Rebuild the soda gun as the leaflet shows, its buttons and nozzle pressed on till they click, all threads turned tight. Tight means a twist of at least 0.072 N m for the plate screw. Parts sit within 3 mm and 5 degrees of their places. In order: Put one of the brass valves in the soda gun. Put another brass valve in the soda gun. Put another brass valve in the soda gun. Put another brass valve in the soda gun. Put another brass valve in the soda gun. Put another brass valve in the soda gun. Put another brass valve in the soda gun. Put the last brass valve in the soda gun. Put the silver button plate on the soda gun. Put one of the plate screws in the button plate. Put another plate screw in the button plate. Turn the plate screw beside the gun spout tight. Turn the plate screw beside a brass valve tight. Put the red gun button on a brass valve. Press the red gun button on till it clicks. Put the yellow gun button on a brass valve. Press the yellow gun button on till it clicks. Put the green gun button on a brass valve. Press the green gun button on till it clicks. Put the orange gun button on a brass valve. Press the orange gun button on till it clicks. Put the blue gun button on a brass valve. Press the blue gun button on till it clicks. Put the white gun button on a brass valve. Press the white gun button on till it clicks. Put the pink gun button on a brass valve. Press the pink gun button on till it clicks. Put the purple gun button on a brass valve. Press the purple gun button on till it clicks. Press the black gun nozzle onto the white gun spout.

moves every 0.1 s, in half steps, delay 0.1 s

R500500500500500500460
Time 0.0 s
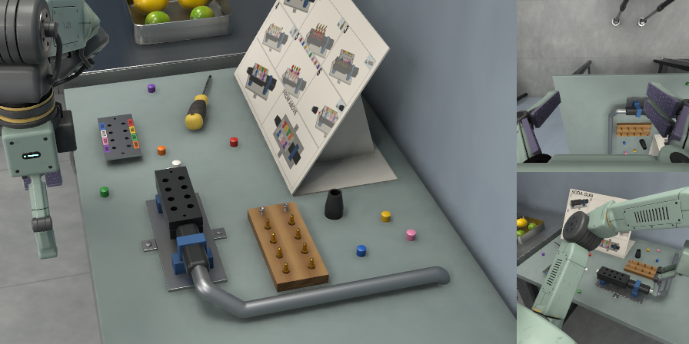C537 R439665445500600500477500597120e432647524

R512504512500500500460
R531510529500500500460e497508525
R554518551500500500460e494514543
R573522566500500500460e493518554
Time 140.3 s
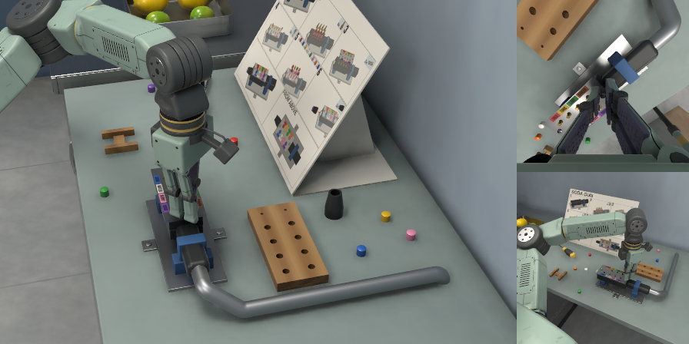C537 R474708505500600500442500419008e413666569

R495500496500610500510e506514501
R498500499500528500504
R504500502500438500500
R505502504499384502500
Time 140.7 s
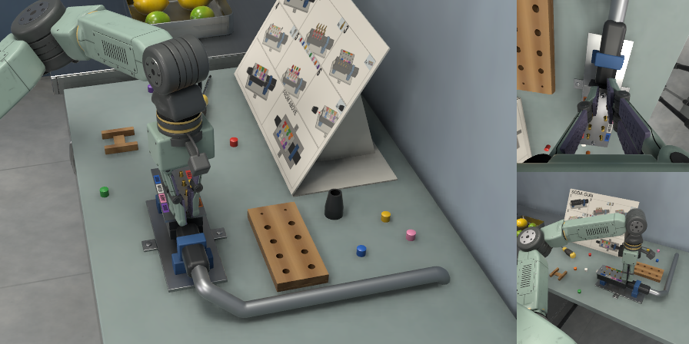C537 R473708505500600500412500452012e415670570

R504500506500372500500
R503500508500372500500e487478499
R502500505500390500488
R502500501498472499500
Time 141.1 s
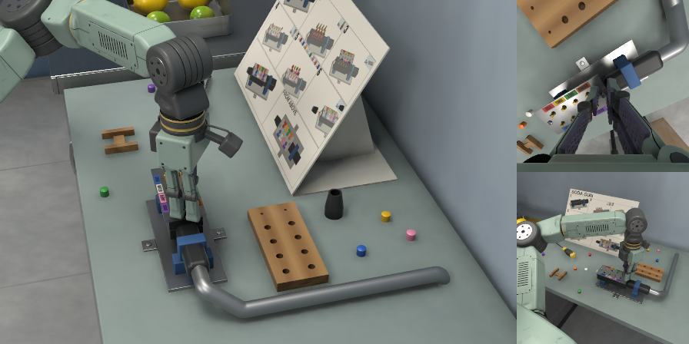C537 R474708506500600500481500402011e411662569

R499500497501562498500
R498500495500618500500
R496500494500630500500
R495500496500630500500e518538504
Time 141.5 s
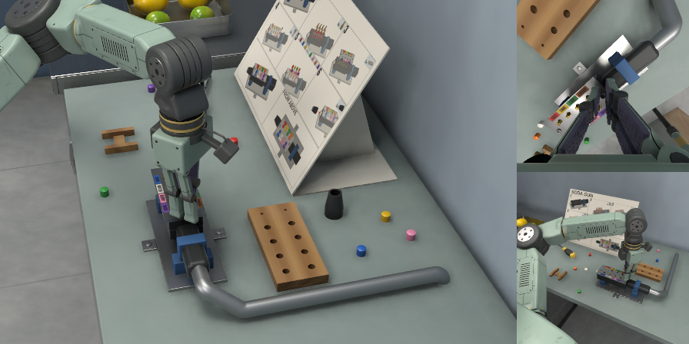C537 R474708505500600500443500418008e413666569

R495500496500612500510e506514501
R498500499500530500504
R502500501500438500500
R505500504500384500500
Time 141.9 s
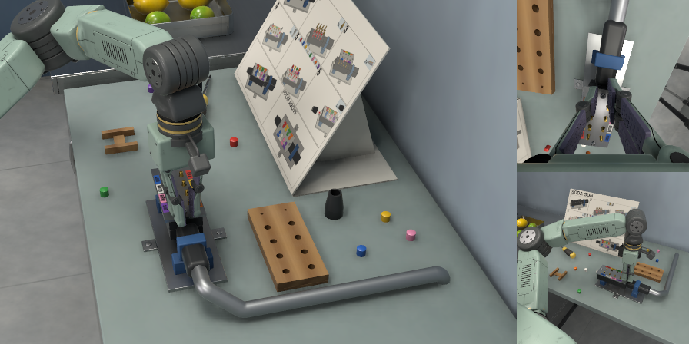C537 R473708505500600500412500452014e414669570

R506500505500372500500
R504500506498372499500e487480499
R502500505498388499488e497500503
R499500502500472500500
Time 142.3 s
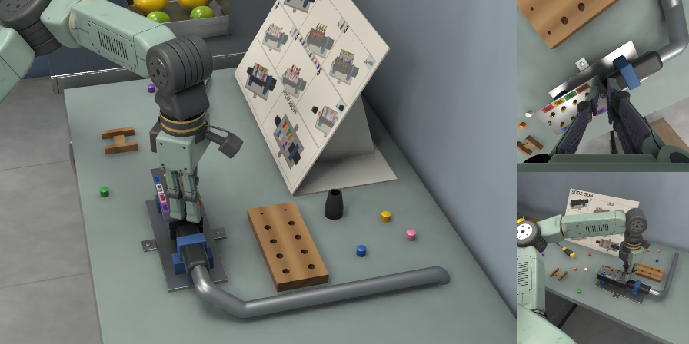C537 R474708506500600500481500402011e411662568

R499500497500564500500e520538505
R496500494500618500500
R496500494500626500500
R495500496500626500500e508516501
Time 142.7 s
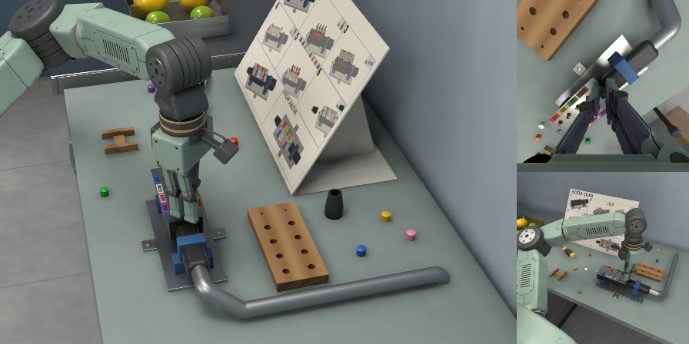C537 R474708505500600500443500418008e414668570

R495500498499620502500
R496500498500578500500
R498500499500532500500
hold
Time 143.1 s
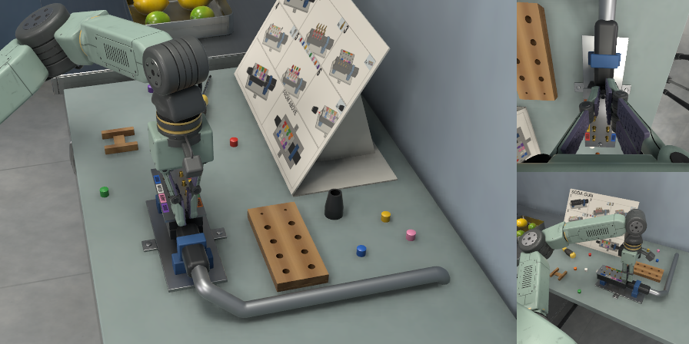C537 R473708504500600500404500472008e416673570

hold
R502500501500448500510
R505500502500400500504
R505498504500372500500
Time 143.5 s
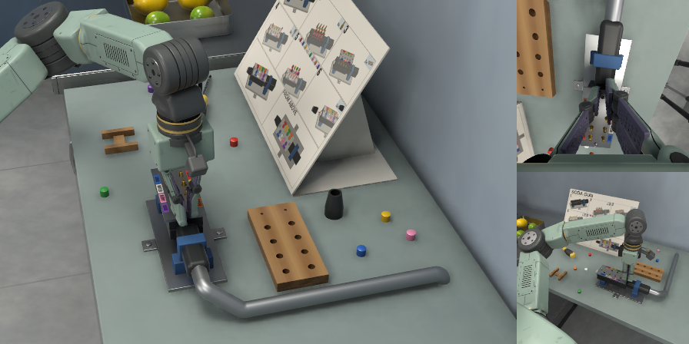C537 R473708505500600500412500453010e415672570

R504500506500372500500
R503500508500370500500e482468496
R504500506500388500488e489486500
R502500501500472500500
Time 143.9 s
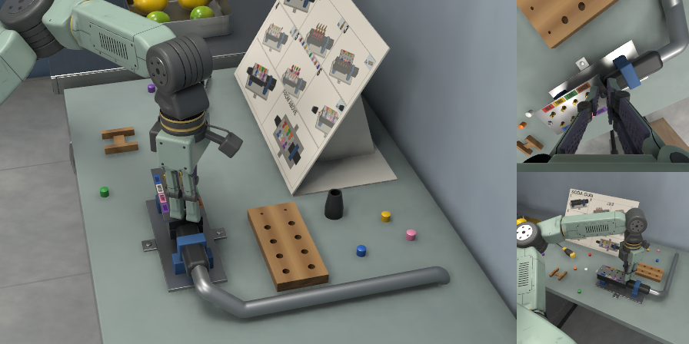C537 R474708506500600500481500402011e411663569

R499500497500564500500
R498500495500618500500
R496500494500630500500
R495500496500630500500e512526503
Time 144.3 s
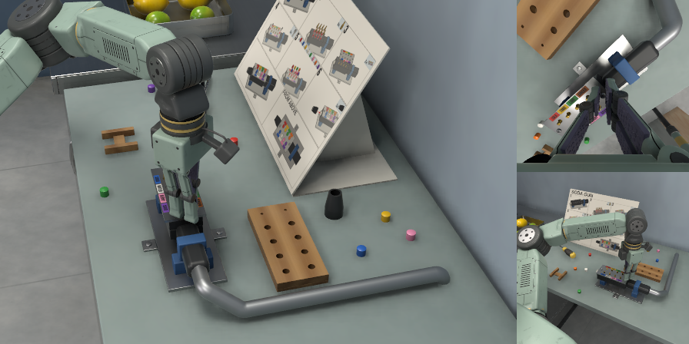C537 R474708505500600500443500418008e414667569

R495500496500612500510e504510502
R498500499500528500504
R504500502497436501500
R505500504497384501500
